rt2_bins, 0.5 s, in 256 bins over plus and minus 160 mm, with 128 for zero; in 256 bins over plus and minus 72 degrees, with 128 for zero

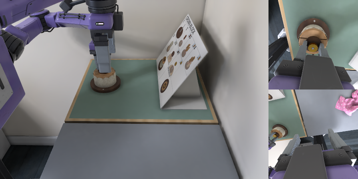R 489 16 343, 0 0 -100, 0 -100 0, 94. L 397 389 98, 0 0 -100, 99 -13 0, 40. Base. Camera 582 -494 614, -4 80 -59, 100 3 -3

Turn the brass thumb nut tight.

0 128 128 128 128 128 128 0 128 128 128 128 128 128 212 128 128 128
